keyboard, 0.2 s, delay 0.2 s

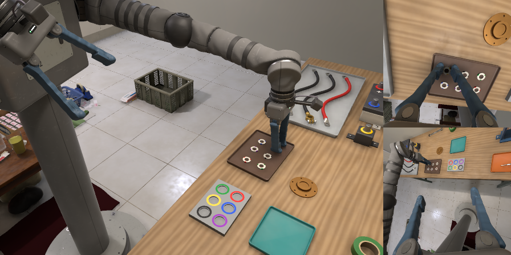R -197 279 511, 59 79 15, -28 38 -88, 124. L 260 593 693, 9 99 -7, -58 0 -81, 21. Camera 613, -1 60 80, 100 1 0

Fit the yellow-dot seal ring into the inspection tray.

L> r2 x3
